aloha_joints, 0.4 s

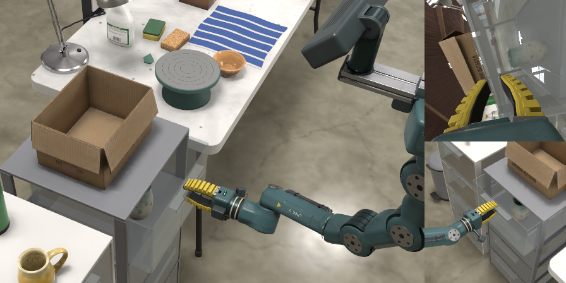R joints 22 -2 26 49 124 -26 -37, 567 -97 185, 100 0 -1, -1 0 -100, 21. Torso joints 343. Camera 114 1011 1557, 24 -67 -70, -91 -40 8
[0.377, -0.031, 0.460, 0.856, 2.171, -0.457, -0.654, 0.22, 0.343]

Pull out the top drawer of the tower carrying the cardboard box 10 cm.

[0.395, -0.173, 0.548, 0.925, 2.114, -0.458, -0.599, 0.02, 0.347]
